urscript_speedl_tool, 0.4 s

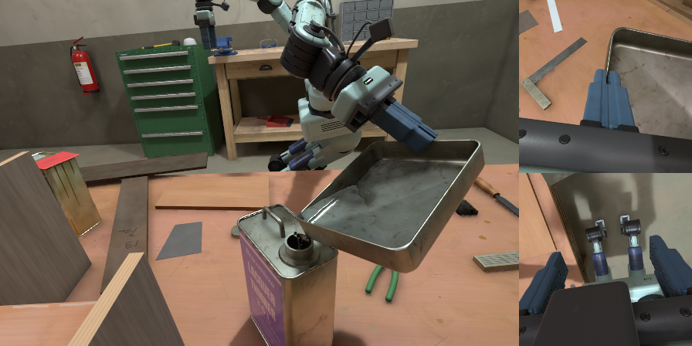R -207 34 1268, 0 100 0, 9 0 100, 94. L 215 152 371, 65 52 -56, -73 24 -63, 2. Camera 520, -4 45 89, 100 8 0

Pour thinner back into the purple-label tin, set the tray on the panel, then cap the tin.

speedl(in_tool([0.000, 0.000, 0.000, 0.00, 0.00, 0.00]), a=5) # right
rq_move(0) # right
speedl(in_tool([0.006, 0.001, -0.004, 0.02, 0.02, 0.02]), a=5) # left
rq_move(255) # left
